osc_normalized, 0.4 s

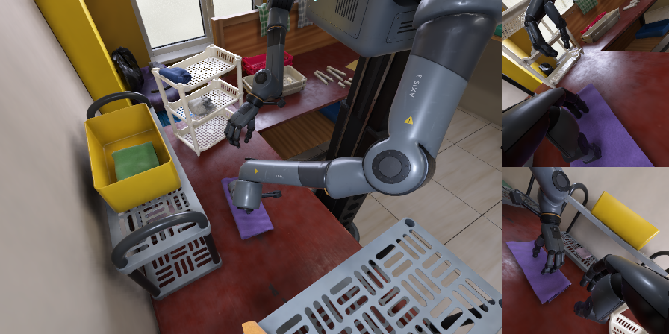R 334 -103 136, 17 12 -98, 90 37 20, 29, tips 17 24 124, 26 69 125, 6 69 125, -15 69 121. L 385 71 23, 0 -3 -100, 1 100 -3, 62, tips 17 -7 124, 27 -86 125, 6 -86 124, -16 -86 121. Base. Camera 500 534 743, -19 -63 -75, -94 33 -3

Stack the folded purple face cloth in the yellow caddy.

[0.000, 0.000, 0.000, 0.000, 0.000, 0.000, 0.40, 0.000, 0.000, 0.000, 0.000, 0.000, 0.000, 0.000, 0.000, 0.000, 0.000, 0.000, 0.000, 0.000, 0.000, -0.008, 0.000, 0.000, 0.000, -0.04, 0.000, -0.028, 0.000, 0.000, 0.038, 0.000, 0.000, 0.039, 0.000, 0.002, 0.042, 0.000, 0.000, 0.000, 0.000]
